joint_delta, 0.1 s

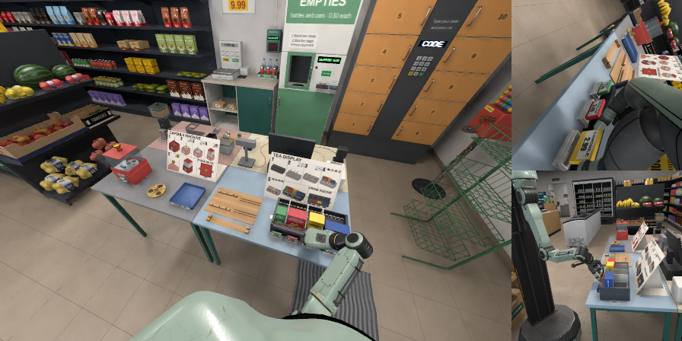R joints -5 11 95 44 -101 -115, 524 186 69, 33 22 -92, -54 84 0, 30, tips 19 22 149, 19 88 150, 8 54 76, -13 52 68. Torso joints 666. Base. Head 51 43. Camera 82 65 896, 46 57 -68, 78 -63 0

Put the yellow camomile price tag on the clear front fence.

R496503492492503501485t500511498i501490498m500500500r500500500 B500500500 E500500
